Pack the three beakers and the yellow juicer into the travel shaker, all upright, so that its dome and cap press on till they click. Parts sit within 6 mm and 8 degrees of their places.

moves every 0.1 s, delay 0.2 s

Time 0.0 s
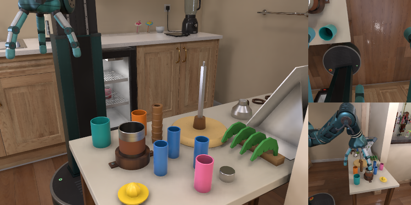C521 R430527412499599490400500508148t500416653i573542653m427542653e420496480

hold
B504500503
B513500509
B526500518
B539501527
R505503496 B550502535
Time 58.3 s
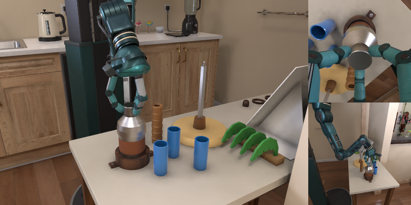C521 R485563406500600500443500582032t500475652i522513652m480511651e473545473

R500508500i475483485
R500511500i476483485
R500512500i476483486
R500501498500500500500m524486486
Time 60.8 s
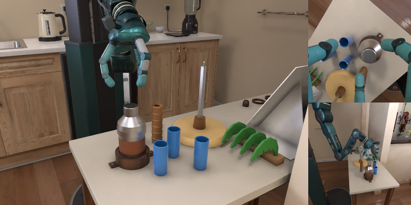C521 R485542401504593463440532574079t500452652i541524652m459524652e473546475

R500494497
R501498499499500500500
R501500500
hold
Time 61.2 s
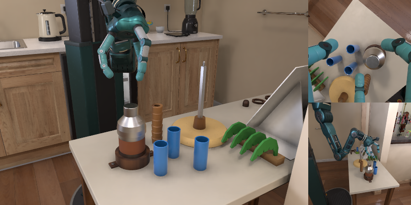C521 R485536398506588453440541569079t500452652i541524652m458524652e472546476

hold
hold
hold
hold
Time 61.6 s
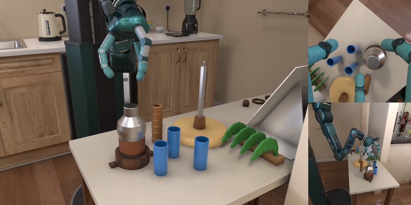C521 R486536398505588453440541569079t500452652i541524652m458524652e472546476

hold
hold
hold
hold
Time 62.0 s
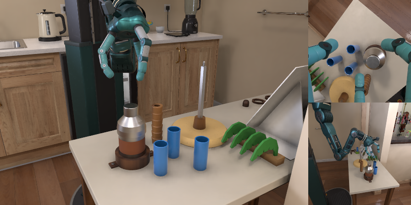C521 R486536398505588453440540569079t500452652i541524652m458524652e472546476

hold
hold
hold
hold
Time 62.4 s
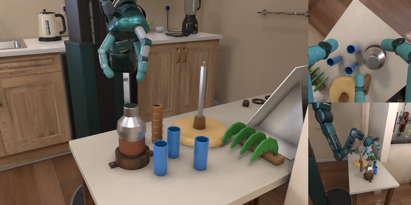C521 R486536398505588453440540569079t500452652i541524652m458524652e472546476

done
